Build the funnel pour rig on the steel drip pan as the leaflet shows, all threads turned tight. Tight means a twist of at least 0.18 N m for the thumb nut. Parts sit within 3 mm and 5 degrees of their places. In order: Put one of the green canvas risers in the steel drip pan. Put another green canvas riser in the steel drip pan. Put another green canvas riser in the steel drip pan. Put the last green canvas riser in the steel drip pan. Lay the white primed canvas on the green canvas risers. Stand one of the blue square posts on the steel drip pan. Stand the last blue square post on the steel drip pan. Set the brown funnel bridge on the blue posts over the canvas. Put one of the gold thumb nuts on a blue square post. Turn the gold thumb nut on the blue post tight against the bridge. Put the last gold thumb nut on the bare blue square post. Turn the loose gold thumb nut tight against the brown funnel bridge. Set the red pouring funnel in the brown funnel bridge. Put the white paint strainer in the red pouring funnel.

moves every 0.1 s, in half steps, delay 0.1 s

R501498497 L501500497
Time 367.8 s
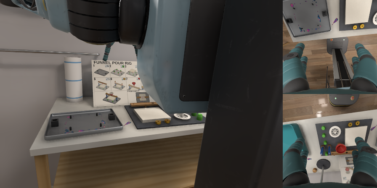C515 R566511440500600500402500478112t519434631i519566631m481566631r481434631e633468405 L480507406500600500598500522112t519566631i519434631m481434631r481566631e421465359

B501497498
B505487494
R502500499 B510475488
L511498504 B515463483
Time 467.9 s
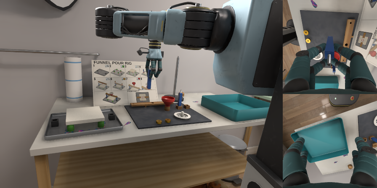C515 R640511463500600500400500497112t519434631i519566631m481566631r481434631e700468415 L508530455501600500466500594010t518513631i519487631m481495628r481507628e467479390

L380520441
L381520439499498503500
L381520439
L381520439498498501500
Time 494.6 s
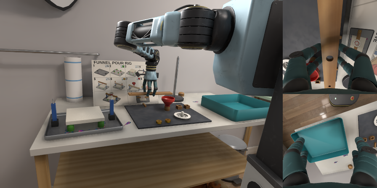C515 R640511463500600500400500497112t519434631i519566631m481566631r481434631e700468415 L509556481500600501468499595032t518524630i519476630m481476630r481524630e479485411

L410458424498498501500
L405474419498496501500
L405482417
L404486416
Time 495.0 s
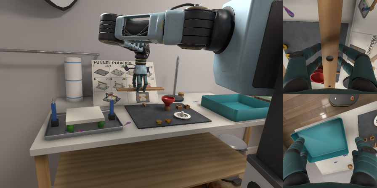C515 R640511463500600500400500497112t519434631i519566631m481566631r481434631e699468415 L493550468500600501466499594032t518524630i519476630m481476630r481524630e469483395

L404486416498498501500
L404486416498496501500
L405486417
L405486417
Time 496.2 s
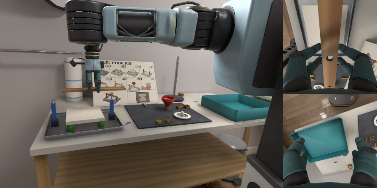C515 R640511463500600500400500497112t519434631i519566631m481566631r481434631e699468415 L439544423501600501462500592032t518524630i519476630m481476630r481524630e465486352

L455514457
L477512477
L491506491
hold
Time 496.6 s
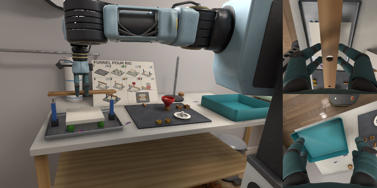C515 R640511463500600500400500497112t519434631i519566631m481566631r481434631e699468415 L434546419501600500462500592032t518524630i519476630m481476630r481524630e465486349

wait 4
L504496498
hold
L504496498
L504498498
hold
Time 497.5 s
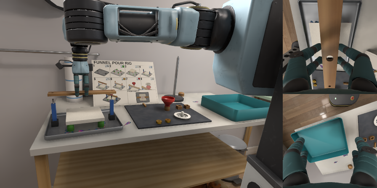C515 R640511463500600500400500497112t519434631i519566631m481566631r481434631e699468415 L435546419500600500461500592032t518524630i519476630m481476630r481524630e466486349

hold
L502504499
L502512499
L501516497
L501516497
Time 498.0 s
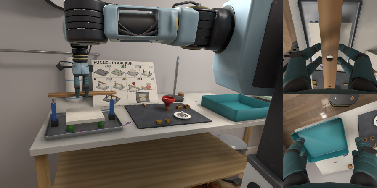C515 R640511463500600500400500497112t519434631i519566631m481566631r481434631e699468415 L435548420500600500461500592032t518524630i519476630m481476630r481524630e465486350

L501516497
L504518498
L502520499
L502520499
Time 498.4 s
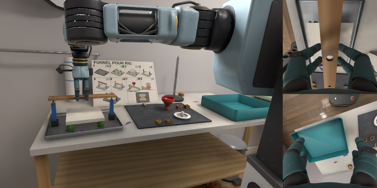C515 R640511463500600500400500497112t519434631i519566631m481566631r481434631e699468415 L435552419500600500461500592032t518524630i519476630m481476630r481524630e465485350

L501520497
L503518497
L504512498
hold
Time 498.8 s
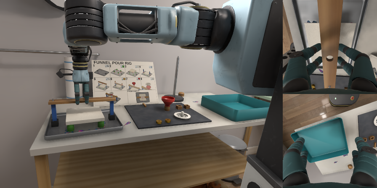C515 R640511463500600500400500497112t519434631i519566631m481566631r481434631e699468415 L435555419500600500461500592032t518524630i519476630m481476630r481524630e465485350

hold
hold
L501500497t500491497i500516495m500517494r500483494
L501496497t500497500i500506499m500506499r500494499
L501478497t500501500i500499500m500499500r500501500
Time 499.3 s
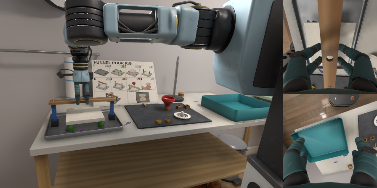C515 R640511463500600500400500497112t519434631i519566631m481566631r481434631e699468416 L435555419500600500461500592033t518525630i519475630m481476630r481525630e465485351

L504456498t500503500i500497500m500497500r500503500
L513426499500498500500t500505500i500495500m500495500r500505500e503502488
L529412496t500508500i500492500m500492500r500508500e504504485
L563426494500494500500e507508477
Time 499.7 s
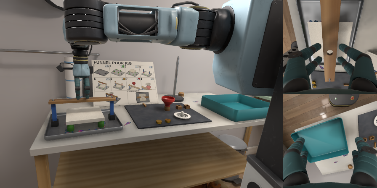C515 R640511463500600500400500497112t519434631i519566631m481566631r481434631e699468415 L437544419500600500461500592043t518530630i519471631m481471631r481530631e466486348

L593454492500492500500r500504500
L614492491500492500500
L621518492499492498500
L624534493499492498500t500500501e506502484
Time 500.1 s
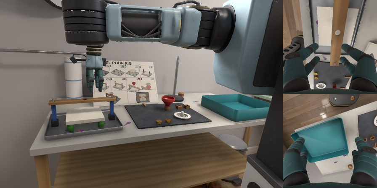C515 R640511463500600500400500497112t519434631i519566631m481566631r481434631e699467416 L454540418499600501457499590052t518534630i519466631m481466631r481533631e468486343

L625540495499490498500e503502492
L624542500499490498500e498504505
L624540504499490498500e493502523
L625542511501492497500
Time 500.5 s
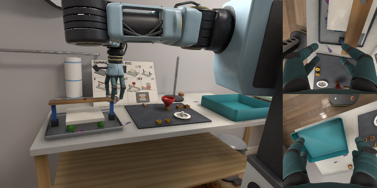C515 R640511463500600500400500497112t519434631i519566631m481566631r481434631e699468416 L478549419499600500451499587052t518534631i519466631m481466631r481533631e468486343

L623542516501492497500
L623542520501492497500
L622542523499490498500
L622542525501490497500
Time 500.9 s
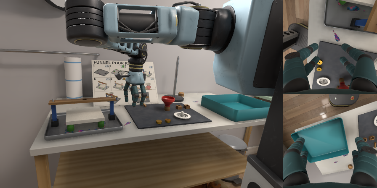C515 R640511463500600500400500497112t519434631i519566631m481566631r481434631e699468416 L497555422499600500447499585052t518534631i519466631m481466631r481533631e464485355

L621542526501490497500
L621542527501492497500
L620540530501492497500
L619540531501492497500e531508646
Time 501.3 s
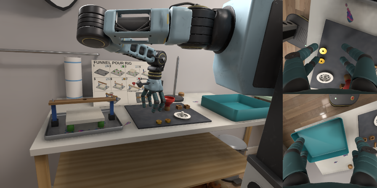C515 R640511463500600500400500497112t519434631i519566631m481566631r481434631e699468415 L518563428499600500442499582052t518534631i519466631m481466631r481533631e464486378

L611538530501492497500e543508636
L592532525501492497500e548508614
L570524519
L542514510
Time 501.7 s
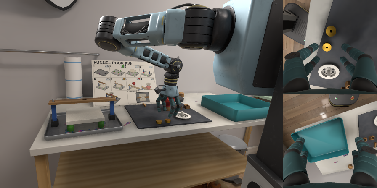C515 R640511463500600500400500497112t519434631i519566631m481566631r481434631e699468415 L535569433499600500439500579052t518534631i519466631m481466631r481533631e472487399

hold
hold
hold
hold
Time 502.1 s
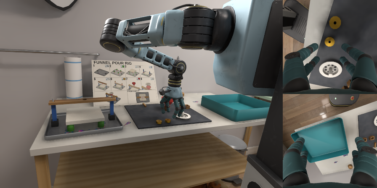C515 R640511463500600500400500497112t519434631i519566631m481566631r481434631e699468415 L537570433500600500438500579052t518534631i519466631m481466631r481533631e473488401

hold
hold
L499500498
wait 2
L498516496500504500500t500495500i500505501m500505501r500495501
L500532496500506500500
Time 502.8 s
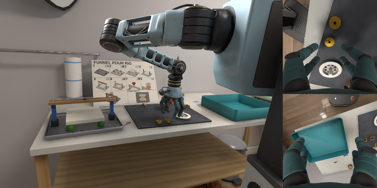C515 R640511463500600500400500497112t519434631i519566631m481566631r481434631e699468415 L537570433500600500439500579050t518533631i519467631m481467631r481533631e473488401

L500540496500506500500t500495500i500505500m500505500r500495500
L501536497t500497499i500505499m500505499r500495499
L499524498t500487497i500519495m500519495r500481495
Lt500494498i500508498m500509498r500491498
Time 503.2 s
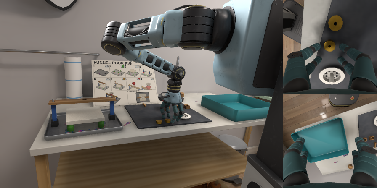C515 R640511463500600500400500497112t519434631i519566631m481566631r481434631e699468415 L537577433500600500441500581034t518526630i519475630m481475630r481524630e474491403

Lt500501501i500498501m500498501r500503501
Lt500506502i500491502m500491502
Li500493502
Lt500495501i500505501m500504501r500496501
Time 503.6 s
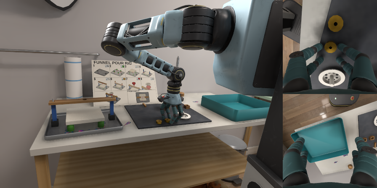C515 R640511463500600500400500497112t519434631i519566631m481566631r481434631e699468415 L537577433500600500441500581037t518527631i519474631m481474631r481526631e474491403

Lt500497500i500502500m500502500r500498500
Lt500495498i500507498m500508498r500492498
Lt500494500i500505500m500505500r500494500
Lt500495500
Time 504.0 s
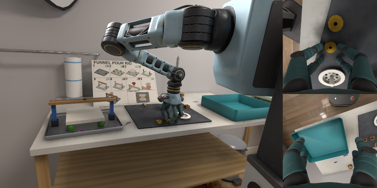C515 R640511463500600500400500497112t519434631i519566631m481566631r481434631e699468415 L537577433500600500441500581025t518521630i519479630m481480630r481520630e474491403

Li500503501m500503501r500497501
Lt500502500i500498500m500504500r500497500
Lt500496499i500505499m500504499r500496499
Lt500493498i500510497m500508497r500492497
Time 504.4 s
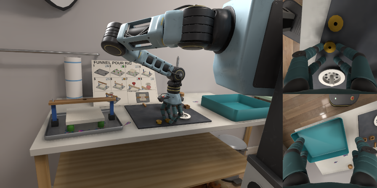C515 R640511463500600500400500497112t519434631i519566631m481566631r481434631e699468415 L537577433500600500441500581024t518520631i519479631m481484631r481516631e474491403

Lt500490497i500514495m500510496r500489495
hold
Lt500490497i500515495m500506498r500493497
Lr500497499
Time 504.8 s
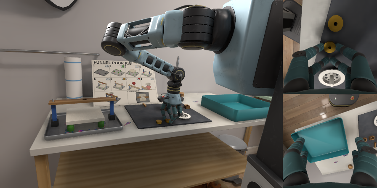C515 R640511463500600500400500497112t519434631i519566631m481566631r481434631e699468415 L537577433500600500441500581021t518518631i519481631m481493628r481506627e474491403

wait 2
L497472497
L489446496500496500500
L464422488500484500500
L435414481500470500500
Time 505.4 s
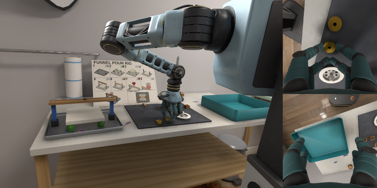C515 R640511463500600500400500497112t519434631i519566631m481566631r481434631e699468415 L536572433500600500440500580021t518518631i519481631m481493628r481506627e471488398

L403426473500456500500
L383442468498448501500
L372458462498444501500
L368466462499442503500
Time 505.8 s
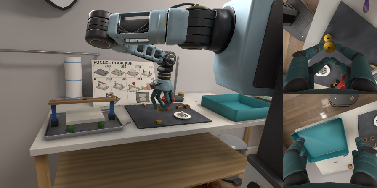C515 R640511463500600500400500497112t519434631i519566631m481566631r481434631e699468415 L518559428501600500421500561021t518518631i519481631m481493628r481506627e464485374

L365470461499440503500
L363472462499440503500e515506375
L361470463498440501500e521510394
L361470467498440501500e522512412
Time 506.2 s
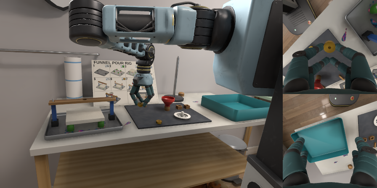C515 R640511463500600500400500497112t519434631i519566631m481566631r481434631e699468415 L494554422501600500404500529021t518518631i519481631m481493628r481506627e465486350

L360470470499440503500e521512434
L359470473499438503500
L358470475499438503500
L357470478499440503500
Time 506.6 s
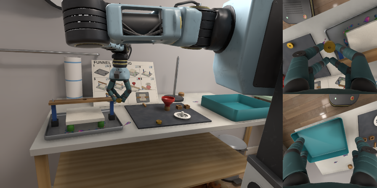C515 R640511463500600500400500497112t519434631i519566631m481566631r481434631e699468416 L470548417501600500400501493021t518518631i519481631m481493628r481506627e469487340

L356470480499440503500e498502505
L357468484499440503500e493504518
L358468486501440502500
L357468489501440502500
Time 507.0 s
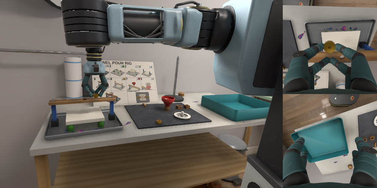C515 R640511463500600500400500497112t519434631i519566631m481566631r481434631e699468416 L444543415501600500410501457021t518518631i519481631m481493628r481506627e468487343

L358470490499440503500
L360472490499440503500
L364482490500440504500
L373496490500444504500
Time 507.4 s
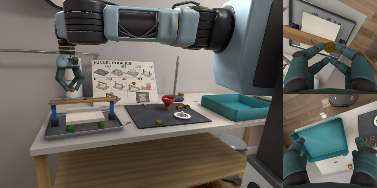C515 R640511463500600500400500497112t519434631i519566631m481566631r481434631e699468415 L419538413502600500431501428021t518518631i519481631m481493628r481506627e464485354

L405516492500458504500
L440528494500472504500
L472524495
hold
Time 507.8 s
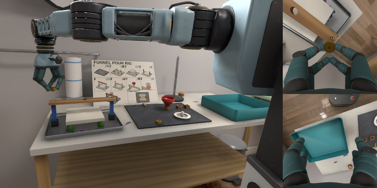C515 R640511463500600500400500497112t519434631i519566631m481566631r481434631e699468415 L403542412501600500450501413021t518518631i519481631m481493628r481506627e463484365

hold
hold
hold
hold
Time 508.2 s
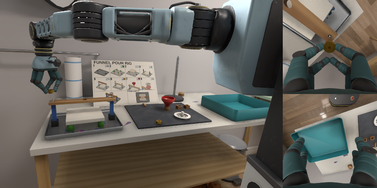C515 R640511463500600500400500497112t519434631i519566631m481566631r481434631e699468415 L402543412500600500451500413021t518518631i519481631m481493628r481506627e463484365

hold
hold
L505496498
hold
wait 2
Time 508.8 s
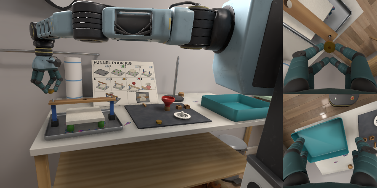C515 R640511463500600500400500497112t519434631i519566631m481566631r481434631e699468415 L403542412500600500451500413021t518518631i519481631m481493628r481506627e463484365

L511506491
L518514486
L518520486
L511518491
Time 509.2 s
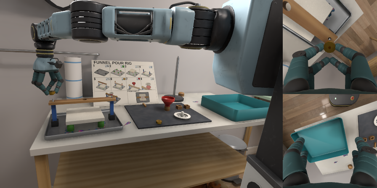C515 R640511463500600500400500497112t519434631i519566631m481566631r481434631e699468415 L404545411500600500451500413021t518518631i519481631m481493628r481506627e463484361

L505516496
L502514499
L502512499
L502512499
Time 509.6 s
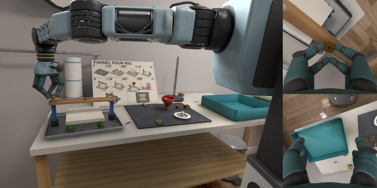C515 R640511463500600500400500497112t519434631i519566631m481566631r481434631e699468415 L405548410500600500451500413021t518518631i519481631m481493628r481506627e463484361

L503512497
L503512497
L501508497
hold
